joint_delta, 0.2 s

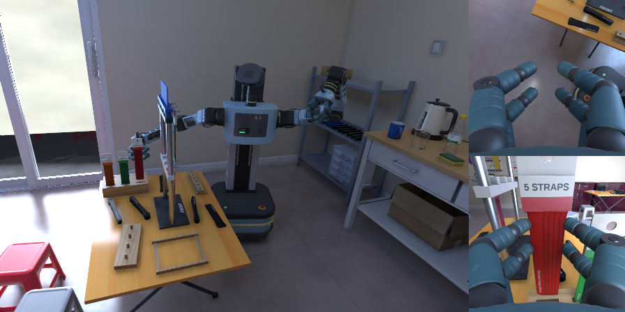R joints -63 36 63 87 -14 62 167, 283 -615 674, 98 21 3, 21 -98 1, 35, tips 18 -25 130, 19 26 130, -19 26 131, -19 -26 131. L joints 120 52 -71 81 114 -101 80, 488 223 972, 33 -44 -84, -80 -60 0, 22, tips 19 19 131, 19 -19 131, -19 -20 131, -19 19 130. Torso joints 351. Base. Camera 1679 -271 1303, -91 11 -40, 9 99 6

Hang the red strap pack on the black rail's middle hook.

R531405493619495368470485t500523491i500463483m500463482r500537482 L500500500499500500500501t500500500i500499500m500500500r500500500 B500500500
